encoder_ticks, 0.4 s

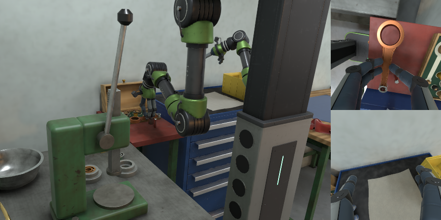R joints 19 13 122 49 -93 81, 627 -299 1192, 76 -9 -64, -12 -99 0, 126, tips 0 -75 146, 12 74 147, -12 74 147. L joints -5 -11 126 -5 -79 -171, 432 198 989, -6 -1 -100, 100 7 -6, 12, tips 0 15 145, 12 -14 146, -12 -14 147. Torso joints 735. Base. Camera -764 840 1489, 80 -50 -33, -51 -86 6
2266,2195,3441,2604,995,2965,126,0,-75,146,12,74,147,-12,74,147,1991,1927,3486,1986,1146,97,12,0,15,145,12,-14,146,-12,-14,147,735,0,0,2048

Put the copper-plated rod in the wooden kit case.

2267,2194,3441,2605,995,2965,126,0,-75,146,12,74,147,-12,74,147,1995,2020,3398,1988,1143,93,0,0,-7,134,12,3,139,-12,5,139,735,0,0,2048
